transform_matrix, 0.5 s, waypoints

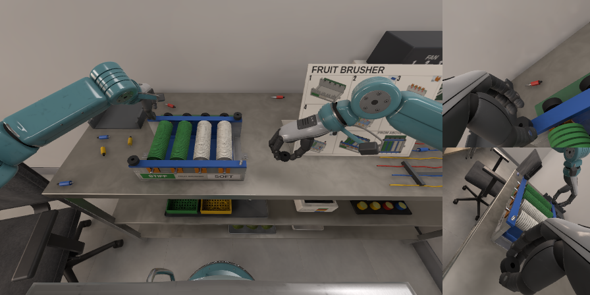R 421 -180 972, 0 0 -100, 22 98 0, 22, tips 16 27 124, 24 64 125, 7 64 125. L 610 241 972, 12 2 -99, -97 -19 -12, 36, tips 19 -21 125, 24 -72 126, 6 -72 125. Base. Head 0 52. Camera 143 -1 1358, 62 0 -78, 0 -100 0
right matrix: -0.976 0.219 0.002 0.421 0.219 0.976 -0.001 -0.180 -0.002 -0.001 -1.000 0.972; gripper: 0.022; thumb: 0.016 0.027 0.124; index: 0.024 0.064 0.125; middle: 0.007 0.064 0.125
left matrix: 0.191 -0.974 0.119 0.610 -0.982 -0.190 0.019 0.241 0.004 -0.120 -0.993 0.972; gripper: 0.036; thumb: 0.019 -0.021 0.125; index: 0.024 -0.072 0.126; middle: 0.006 -0.072 0.125
base: 0.000 0.000 0.000
head: -0.002 0.901

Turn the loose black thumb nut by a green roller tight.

right matrix: -0.976 0.219 0.002 0.422 0.219 0.976 -0.002 -0.180 -0.003 -0.001 -1.000 0.972; gripper: 0.007; thumb: 0.017 0.039 0.122; index: 0.023 0.060 0.124; middle: 0.006 0.057 0.123
left matrix: 0.192 -0.974 0.117 0.633 -0.981 -0.191 0.020 0.263 0.003 -0.118 -0.993 0.972; gripper: 0.027; thumb: 0.012 -0.022 0.124; middle: 0.006 -0.073 0.125
